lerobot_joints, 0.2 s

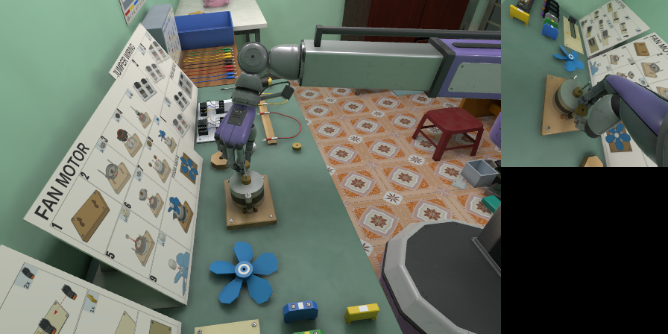R joints 9 94 250 35 -80 -69, 815 -13 86, 0 0 -100, 52 85 0, 18, tips 15 30 121, 23 64 123, 7 62 122, -9 31 76, -18 32 68. Torso joints 532. Base. Camera 816 528 538, -2 -76 -65, -99 9 -7
{"j1.pos": 9.2, "j2.pos": 94.3, "j3.pos": 249.8, "j4.pos": 34.7, "j5.pos": -80.3, "j6.pos": -69.5, "grip.pos": 20, "thumb_x.pos": 15.1, "thumb_y.pos": 29.6, "thumb_z.pos": 120.9, "index_x.pos": 23.1, "index_y.pos": 63.9, "index_z.pos": 122.6, "middle_x.pos": 6.5, "middle_y.pos": 61.9, "middle_z.pos": 122.5, "ring_x.pos": -8.8, "ring_y.pos": 30.7, "ring_z.pos": 76.1, "little_x.pos": -18.1, "little_y.pos": 31.6, "little_z.pos": 68.3, "t1.pos": 532.1, "forward.pos": 0.0, "left.pos": 0.0, "turn_left.pos": 0.0}

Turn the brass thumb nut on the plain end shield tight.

{"j1.pos": 8.7, "j2.pos": 94.5, "j3.pos": 229.6, "j4.pos": 31.5, "j5.pos": -74.2, "j6.pos": -59.4, "grip.pos": 3, "thumb_x.pos": 16.1, "thumb_y.pos": 42.3, "thumb_z.pos": 116.6, "index_x.pos": 22.1, "index_y.pos": 57.9, "index_z.pos": 120.6, "middle_x.pos": 6.3, "middle_y.pos": 53.9, "middle_z.pos": 119.6, "ring_x.pos": -8.8, "ring_y.pos": 29.7, "ring_z.pos": 72.1, "little_x.pos": -16.1, "little_y.pos": 31.6, "little_z.pos": 64.3, "t1.pos": 532.1, "forward.pos": 0.0, "left.pos": 0.0, "turn_left.pos": 0.0}
